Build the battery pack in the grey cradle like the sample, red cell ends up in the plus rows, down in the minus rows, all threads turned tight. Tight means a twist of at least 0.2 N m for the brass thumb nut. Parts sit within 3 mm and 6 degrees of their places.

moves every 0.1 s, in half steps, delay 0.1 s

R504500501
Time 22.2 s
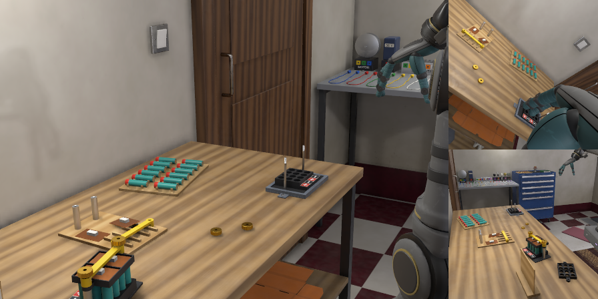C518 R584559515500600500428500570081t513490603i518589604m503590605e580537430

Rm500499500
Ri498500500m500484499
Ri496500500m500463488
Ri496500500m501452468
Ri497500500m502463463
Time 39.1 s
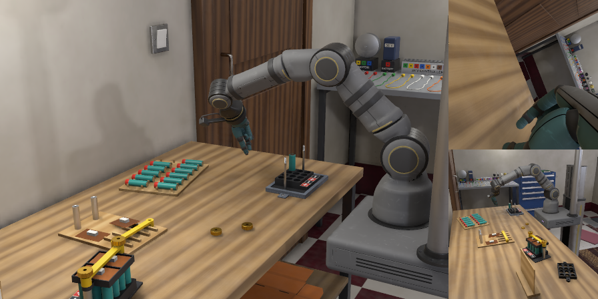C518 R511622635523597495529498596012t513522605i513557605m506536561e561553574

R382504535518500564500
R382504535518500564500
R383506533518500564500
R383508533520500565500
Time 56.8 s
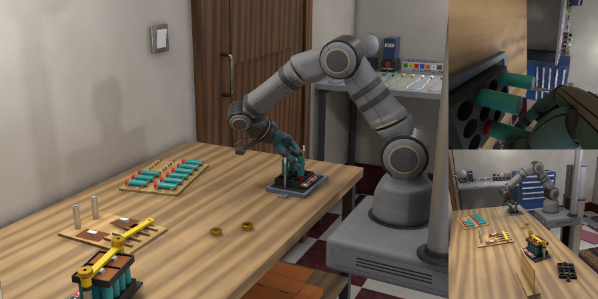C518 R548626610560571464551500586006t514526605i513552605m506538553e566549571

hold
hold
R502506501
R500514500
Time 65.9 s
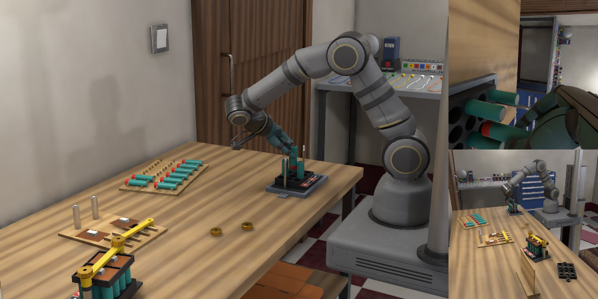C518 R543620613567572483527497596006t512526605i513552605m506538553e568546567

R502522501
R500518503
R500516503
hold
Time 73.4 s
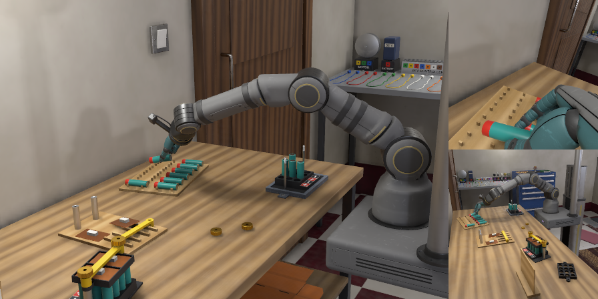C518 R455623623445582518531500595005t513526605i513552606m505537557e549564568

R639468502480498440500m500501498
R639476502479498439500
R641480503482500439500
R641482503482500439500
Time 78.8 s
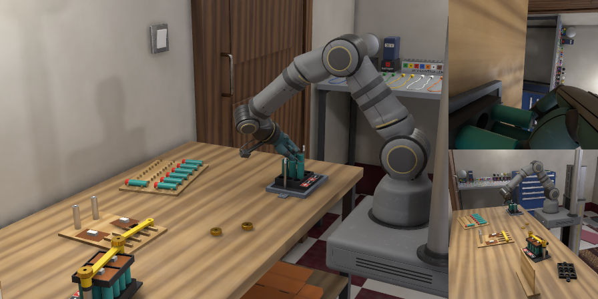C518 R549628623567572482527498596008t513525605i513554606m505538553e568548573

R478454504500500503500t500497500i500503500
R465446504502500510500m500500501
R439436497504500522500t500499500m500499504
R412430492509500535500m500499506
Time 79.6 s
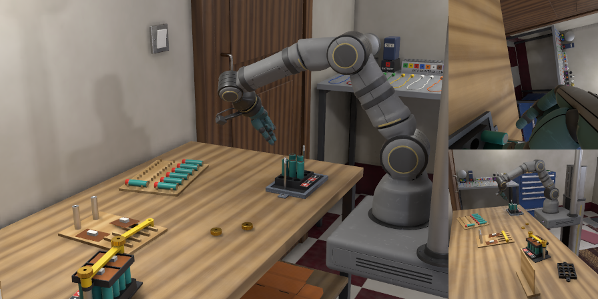C518 R527611621545588488528499596012t513522605i513557606m505536560e569546570

R359490482518502564500
R356496483518502564500
R357500484518500564500m500501501
R357502484518500564500
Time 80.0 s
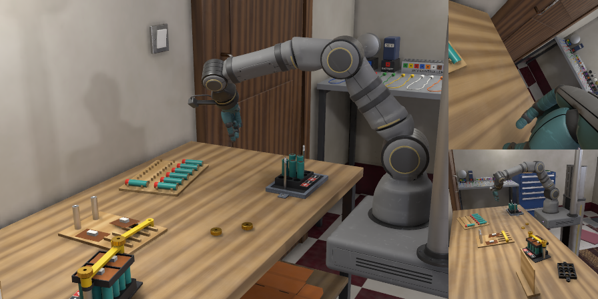C518 R504608619515599497529499596012t513522605i513557606m505536561e565549569

R359504482518500564500
R359508482518500564500
R360522484520500562500
R364538485520502560500
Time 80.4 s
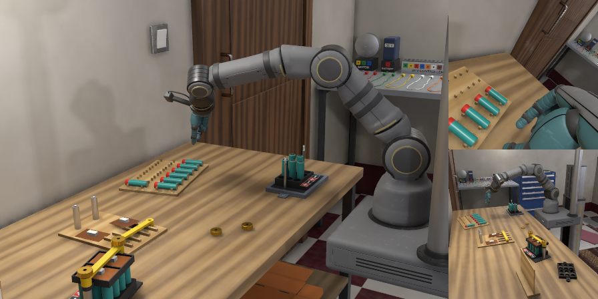C518 R478608616477597508530499595012t513522605i513557606m506536562e558554567

R381558487518502553500
R399572488513500546500
R417580491511500539500
R430582495509500532500
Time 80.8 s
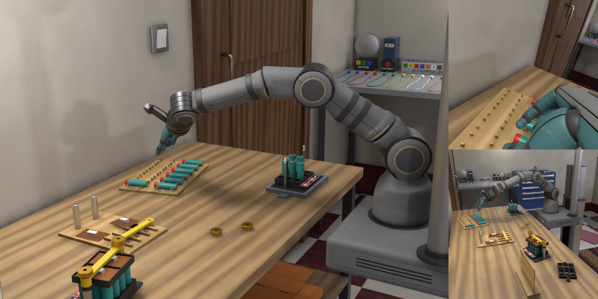C518 R452616613444581519531500595012t513522605i513557606m506537562e548564564

R450574496509500524500e466564494
R470562498
R489538501
hold
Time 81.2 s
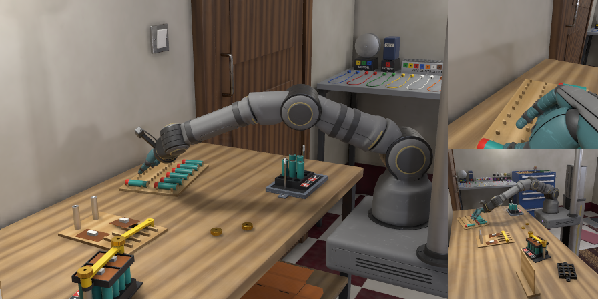C518 R442629612432570522531500595012t513522605i513557606m506537562e541576562

hold
hold
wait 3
R503498503
hold
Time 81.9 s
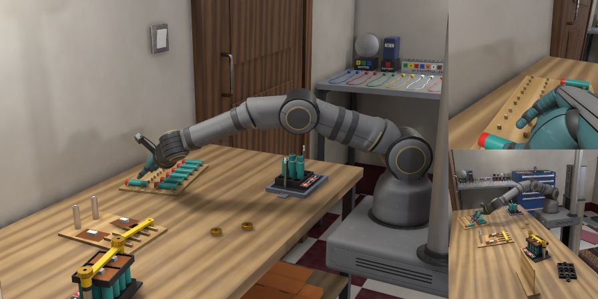C518 R441631612432570522531500595012t513522605i513557606m506537562e541577562

hold
hold
R496514502500500503500
R489530504
R486538504
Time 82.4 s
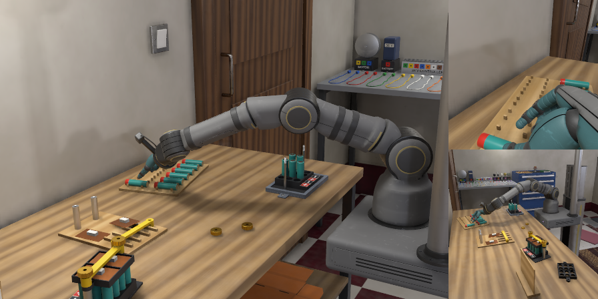C518 R441631612432570522531500595012t513522605i513557606m506537562e541577562

R488534505
R493520505
hold
hold
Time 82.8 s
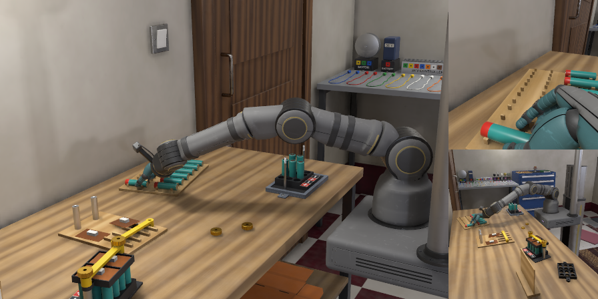C518 R439637613431569523531500595012t513522605i513557606m506537562e538584563

hold
Rt500504500i500495500
Rt500506500i500493500
hold
Rt500501500i501493500
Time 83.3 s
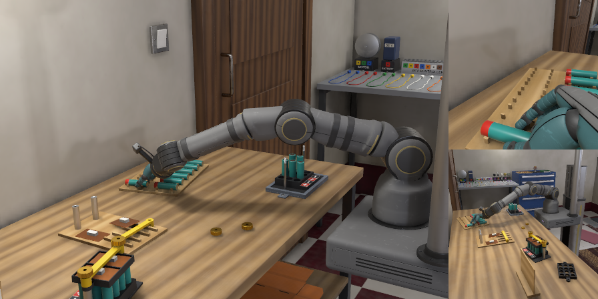C518 R439638613431569523531500595010t513523605i513555606m506537562e538584563

Rt500504498i501494498
Rt501509497i502490496m500500498
R500496500t501514496i501489495m500500497
R503476500500498500500
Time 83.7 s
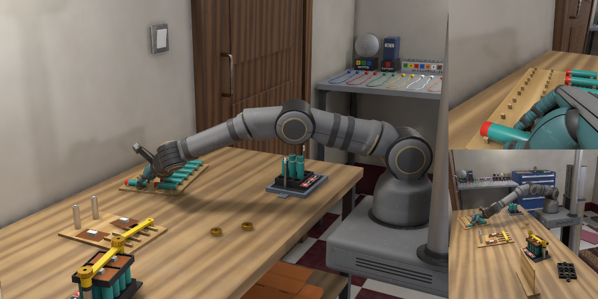C518 R439638613431569523531500595007t513524605i513551606m506537562e538584563

R509450502500494497500m500500497
R527418505499478489500t502512497m500500497
R547396510499460480500
R565384511495446475500
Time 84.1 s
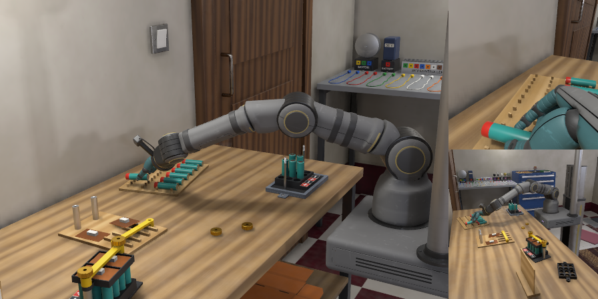C518 R440631613432571520527499596006t512526605i513551605m506537558e541577563

R572386512497442473500m500500497
R571400509500440473500
R570420508504438471500
R570440508507438471500t501511497m500500498
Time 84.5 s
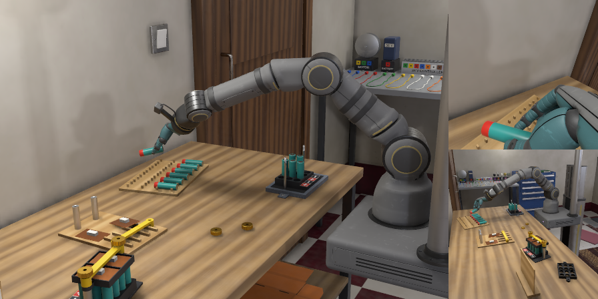C518 R452612614441580497494499600006t513526605i513551605m506537555e557556569

R569456510508438473500
R567468508510438474500
R567478508511438475500m500501499
R567486505514438475500
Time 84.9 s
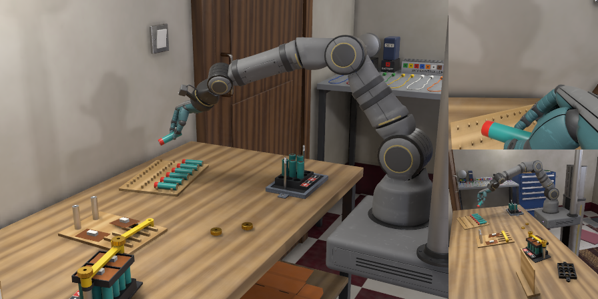C518 R465604615459589483458498591006t513526605i513551605m506537554e570548576

R567490505515438476500
R568496504518438479500
R570496505520438480500e551492524
R570498505523438483500
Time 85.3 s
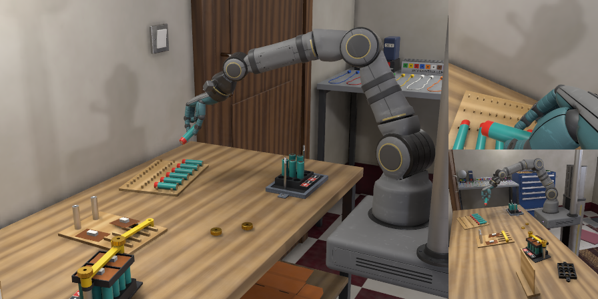C518 R477602615479596480428498569006t513526605i513551605m506538553e580545581

R570498505524438484500
R570500502525438487500
R570500502525438490500
R570500502526440491500
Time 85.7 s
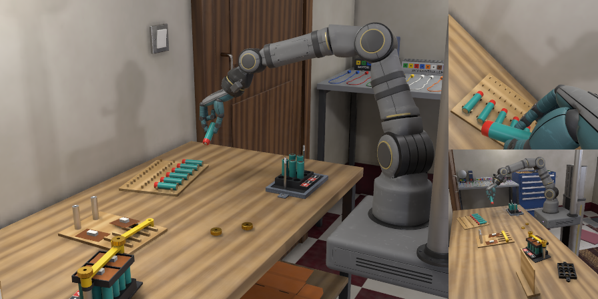C518 R490602616494599490408498538006t513526605i513551605m506538553e589543583

R571498501527440494500
R572498502527438497500
R572500502527438500500e559498496
R574502504527438502500e567502505
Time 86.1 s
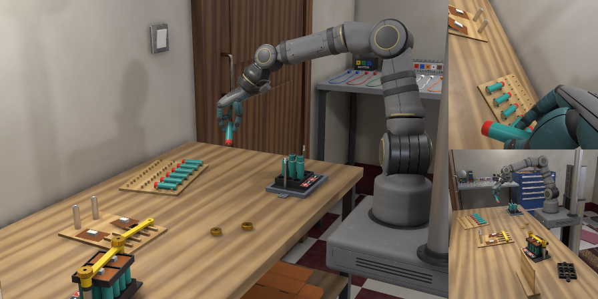C518 R502602616499600505400499502006t513526605i513551605m506538553e597541581

R575502502527440505500e576510513
R577500503527438508500
R577500503526438510500
R577500503526438512500
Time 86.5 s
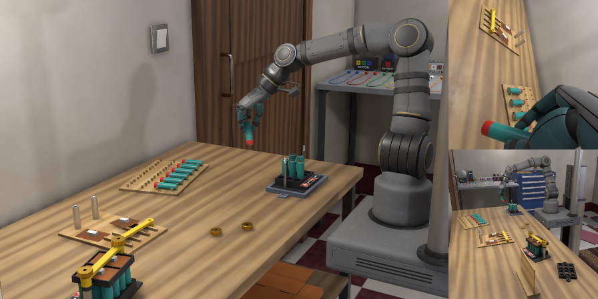C518 R515602617491598520406498465006t513526605i513551605m506538553e610543583

R575502505524440515500
R575504505522440517500
R577508506518440519500
R577510506517440520500
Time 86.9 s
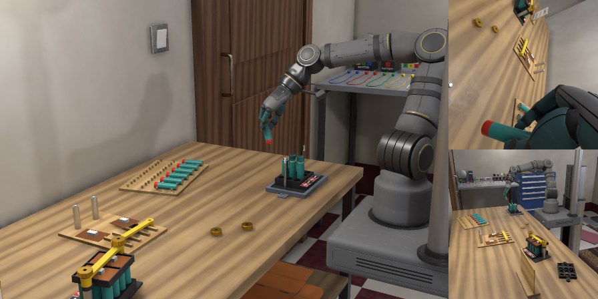C518 R526602618476593528422499437006t513526605i513551605m506538553e627551588

R577514506516440522500
R576516508514438523500e560576523
R574518506511438523500
R574522509509438524500
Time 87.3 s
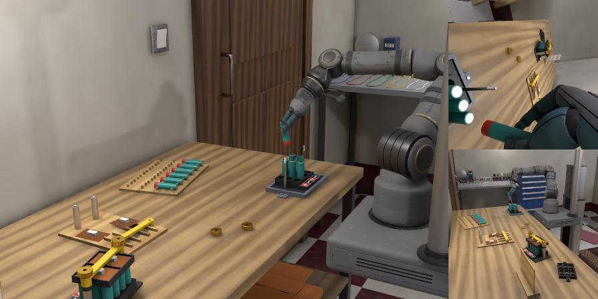C518 R541604619451584524455499411006t513526605i513551605m506538553e640564593

R571524509506442524500t500512496
R560534507506450521500
R546544505502462515500
R524556503502478507500
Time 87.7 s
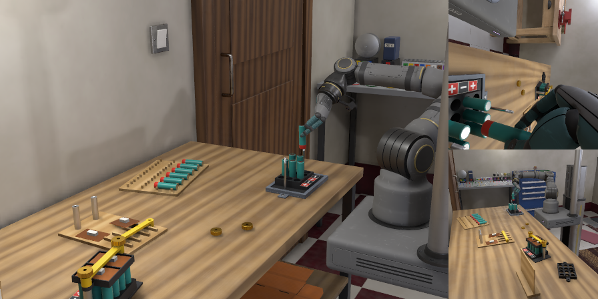C518 R552607620435576509485499401006t513526605i513551605m506538553e647578597

R510562504500490503500
R502560501
R500552500
R498534499
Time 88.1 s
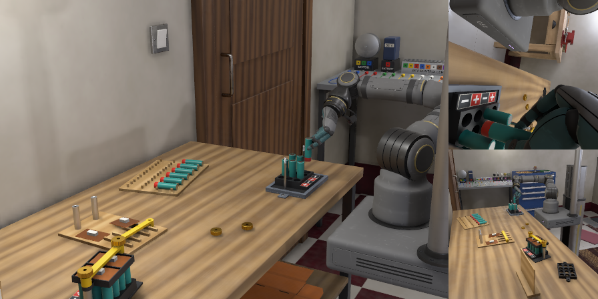C518 R556618620430572501499500400006t512526604i513551605m506538553e649584598

hold
hold
R499500502
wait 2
R496500499500500497500
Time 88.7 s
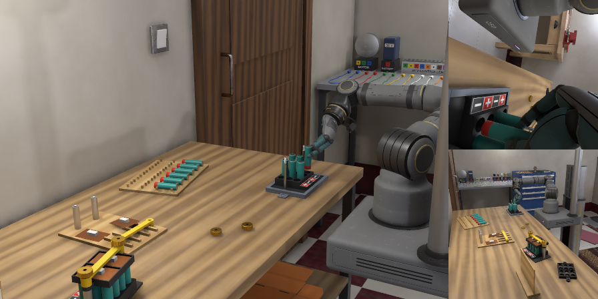C518 R556622620430572501498500400006t512526604i513551605m506538553e649586599

R495500496
R495502496
R497504497
R497508500
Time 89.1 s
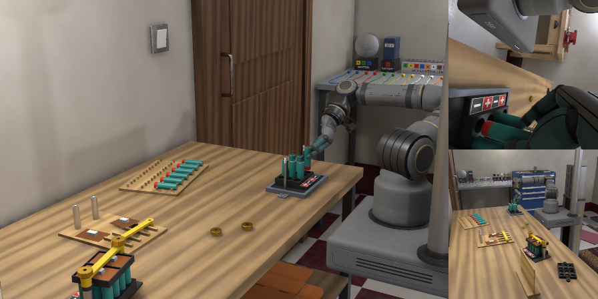C518 R556622619431573501499500400006t512526604i513551605m506538553e649585599

R497512500
R499516502
R500516500
R500512500
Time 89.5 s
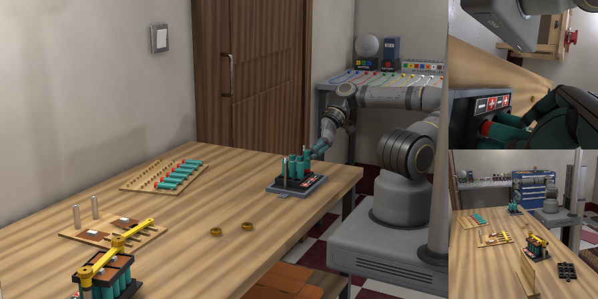C518 R555625619431572501499500400006t512526604i513551605m506538553e649586599

hold
hold
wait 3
R497500500
hold
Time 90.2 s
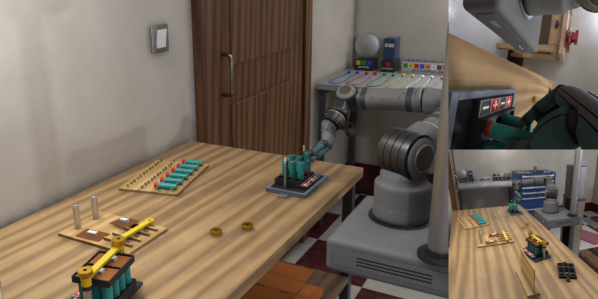C518 R556626619431573501498500400006t512526604i513551605m506538553e649586599

R496500499
hold
hold
hold
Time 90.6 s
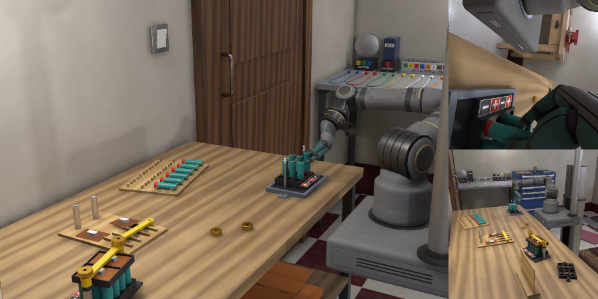C518 R555626619431573501499500400006t512526604i513551605m506538553e649586599

R499506502t502512497i502489497
R499514502
R499520502
R500520500
hold
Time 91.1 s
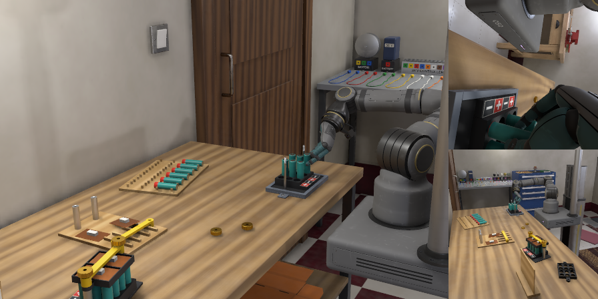C518 R555627619431573501499500400006t513526604i513552606m506538553e649587600

hold
hold
Rt501508497i501491497
R497500500497500500500t500503499i500497499
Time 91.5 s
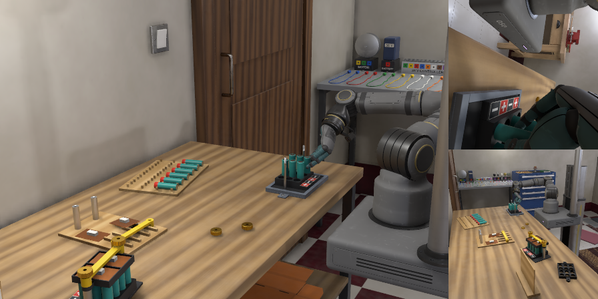C518 R555629619431572501498500400006t513526604i513552606m506538553e649588600

Rt500499500i500501500
R500498500500500500500t500499500i500502500
R506484500t500498500i500502500
R510468501t500498500i500502500
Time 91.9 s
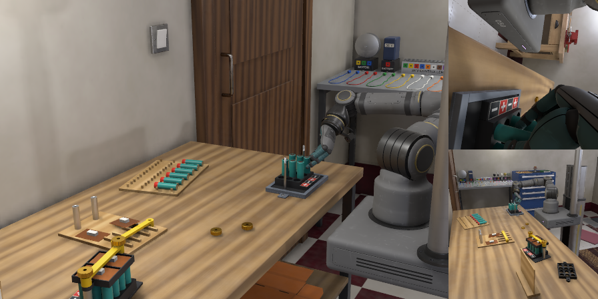C518 R555629619431572500499499400009t513524605i513553606m506538553e649588600

R511452502500500497500t500497500i500504500
R506442505498502490500m500499502
R480430514497506473500t500499500i500502500m500499505
R450420520496512456500
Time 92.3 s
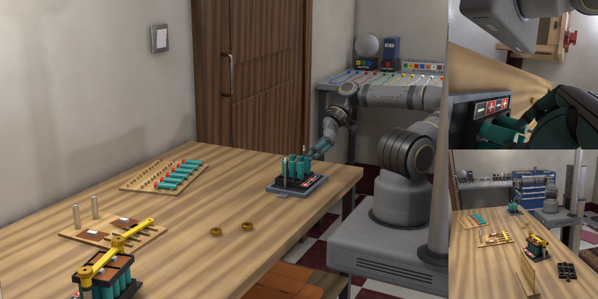C518 R557622619432574501498499400013t512522605i513557606m506538553e649585598

R420414528495520445500m500500505
R406416532493530444500m499500505
R400428535492542451500m500500502
R400444535492552461500m500500502
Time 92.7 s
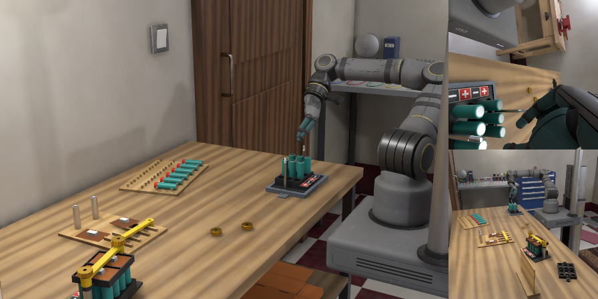C518 R547609624457590504487498401013t512522604i513557606m506537559e632569604

R407464533491558468500i499499499m500500502
R413480533490562475500
R421492532489564479500i500499500
R427498532489566485500
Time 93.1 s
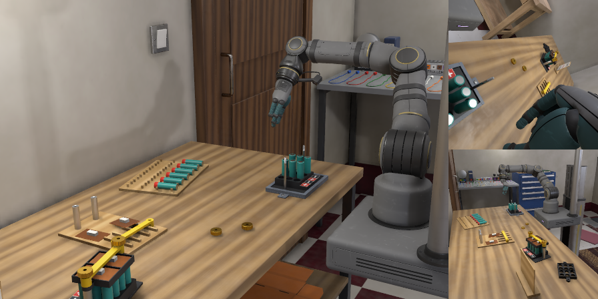C518 R531601629480598508456499410012t512522605i513557605m505536562e614561607

R434502530488566487500
R438504528488568489500
R442504527488568489500
R444502525488568492500
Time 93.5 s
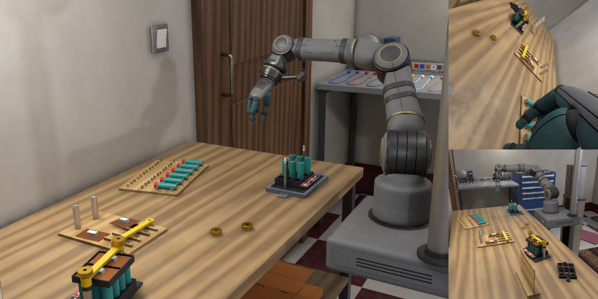C518 R521601634492599507428499430012t512522605i513557606m505537562e604559606

R446502525488568495500
R449500525490568496500
R451500523489568498500
R452500522490566499500
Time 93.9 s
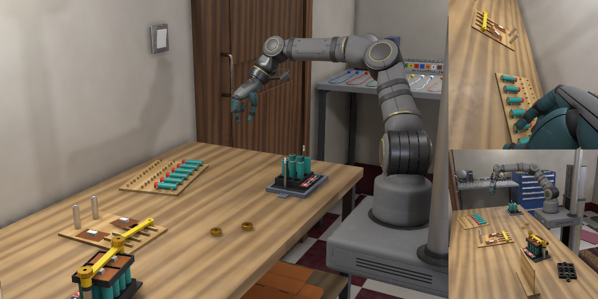C518 R510601638499600501405499470012t512522605i513556606m505537562e599557604

R453500520490566499500
R455502521492568501500
R456502520490568502500
R459504520492568503500
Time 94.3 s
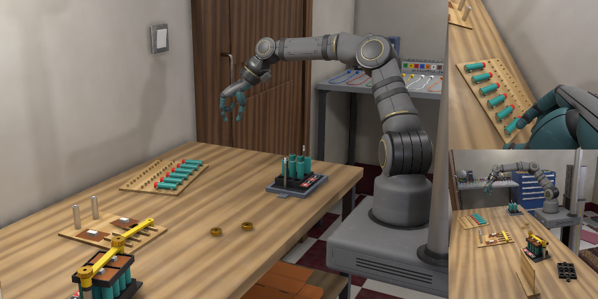C518 R502601642499600494401500510012t512522605i513556606m505537562e593554600

R460508518492568503500
R461512517492568503500
R461518517493568505500
R463522515495568506500
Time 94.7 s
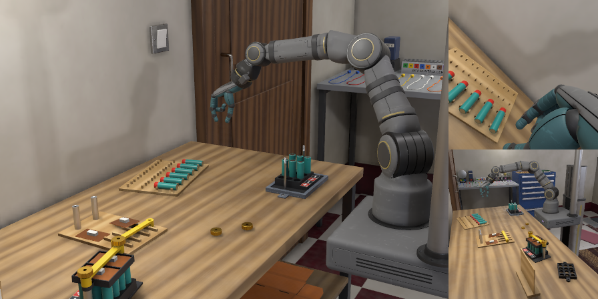C518 R494602645494599490413500549012t512522605i513556606m505537562e586551595

R463526515495568506500
R464528514496568507500
R463534515496568507500
R466536515498568509500
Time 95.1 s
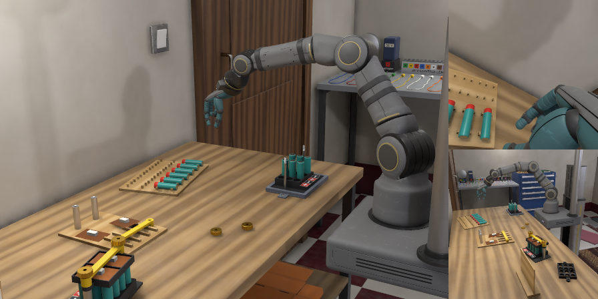C518 R489606647488599490436500577012t512522605i513556606m505537562e577551590

R467542514499568507500e437530487
R467546514499568507500
R465550512499570507500
R465552512499568507500
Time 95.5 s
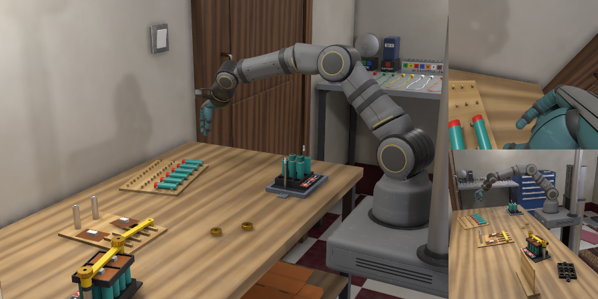C518 R482613650481598495472499596012t512522605i513556606m505537562e566556588

R468552512499568507500
R471552512500562506500
R478552507500548506500
R485550505502530504500
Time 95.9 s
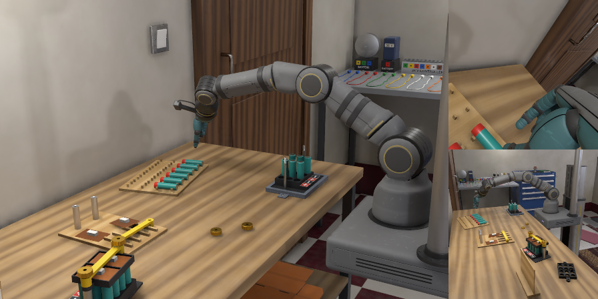C518 R476622652476597503513500599012t512522605i513556606m505537562e553569587

R493534502502514501500
R499516502500506500500
R500504500
hold
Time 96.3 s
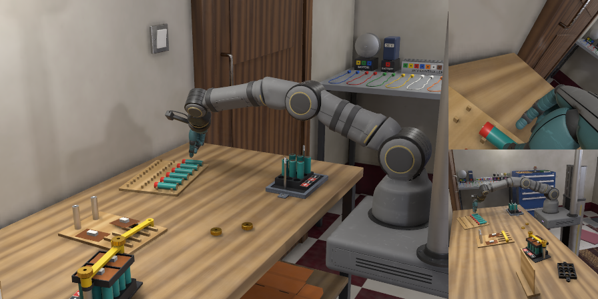C518 R474630653476597508530500595012t512522605i513556606m505537562e548577587

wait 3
R502498501
hold
hold
R502516507
R501534511502502501500
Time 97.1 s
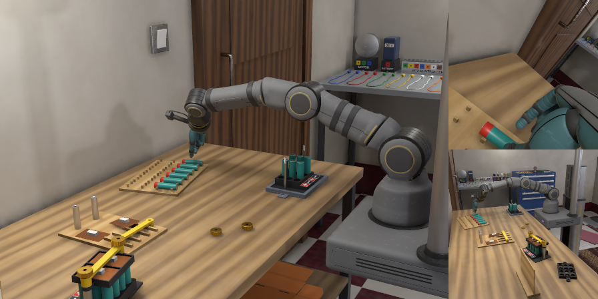C518 R474630653476597508531500595012t512522605i513556606m505537562e548577587

R499544513
R498538509
R497524503
hold
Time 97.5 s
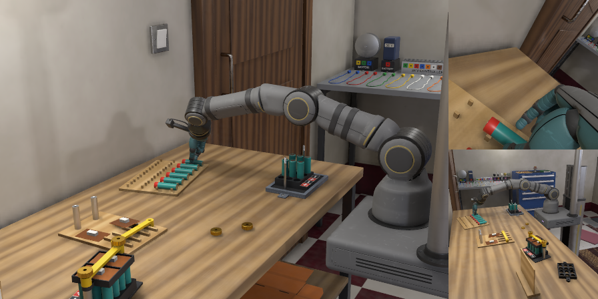C518 R473636655475597508532500595012t512522605i513556606m505537562e547580588

R500502500
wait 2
Rt500503500i500496500
Rt500505500i500494500
Rt500505500i500494500
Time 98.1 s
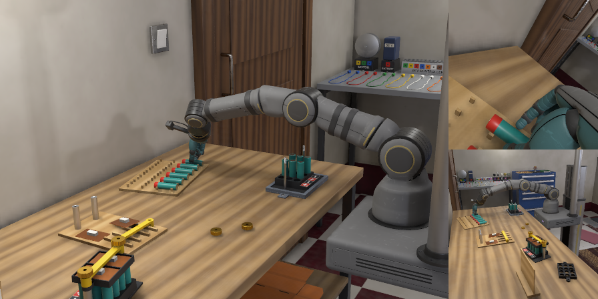C518 R473637655475596509532500595012t512522605i513556606m505537562e547581588

Rt500499500i500493500
Rt500499500
Rt501506498i501495498
Rt501512497i501492497m500500498
